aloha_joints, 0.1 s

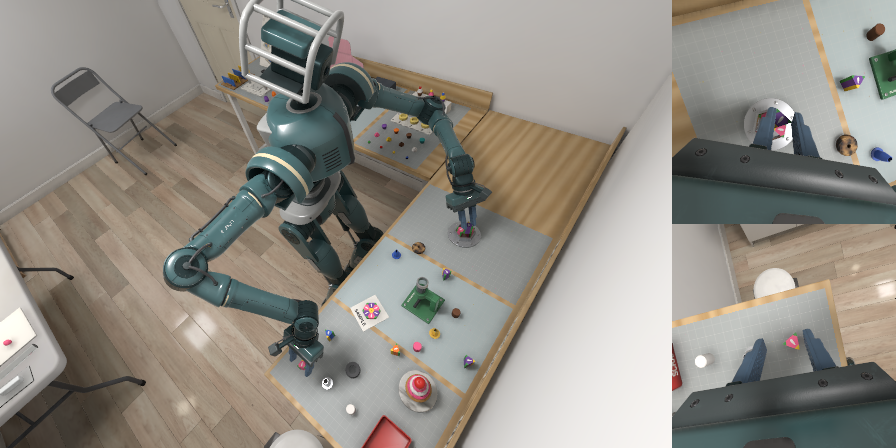R joints 41 101 -80 117 -124 67 136, 232 -558 76, -9 -41 -91, -97 23 -1, 52. L joints 58 32 -71 95 -124 67 16, 529 67 102, 33 -30 -89, -68 -73 -1, 23. Torso joints 446. Base. Camera 556 -643 1024, -38 47 -79, 88 46 -15
[1.016, 0.551, -1.247, 1.653, -2.168, 1.169, 0.287, 0.21, 0.713, 1.765, -1.404, 2.047, -2.163, 1.175, 2.378, 0.47, 0.446, 0.000, 0.000, 0.000]

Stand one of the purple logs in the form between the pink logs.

[1.007, 0.553, -1.250, 1.652, -2.175, 1.160, 0.287, 0.17, 0.712, 1.765, -1.404, 2.047, -2.163, 1.175, 2.378, 0.47, 0.446, 0.000, 0.000, 0.000]
